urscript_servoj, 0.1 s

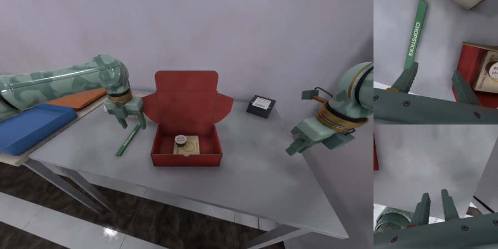R joints 102 73 -71 126 136 -123 81, 445 -320 151, 14 0 -99, 26 -97 3, 23. L joints 115 39 -94 92 128 -107 82, 586 206 123, 9 -1 -100, -7 -100 1, 66. Torso joints 201. Base. Head 0 40. Camera 214 0 442, 76 0 -65, 0 -100 0
servoj([1.7880, 1.2673, -1.2322, 2.2018, 2.3742, -2.1512, 1.4158]) # right
rq_move(202) # right
servoj([1.9992, 0.6883, -1.6459, 1.5990, 2.2326, -1.8637, 1.4307]) # left
rq_move(102) # left
set_torso([0.201])
set_base([0.000, 0.000, 0.0000])
set_head([-0.0012, 0.7010])

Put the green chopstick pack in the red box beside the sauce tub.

servoj([1.7888, 1.2664, -1.2329, 2.2020, 2.3747, -2.1527, 1.4179]) # right
servoj([1.9890, 0.7783, -1.6360, 1.5603, 2.2608, -1.9129, 1.3008]) # left
rq_move(109) # left
set_base([0.000, 0.000, 0.0003])
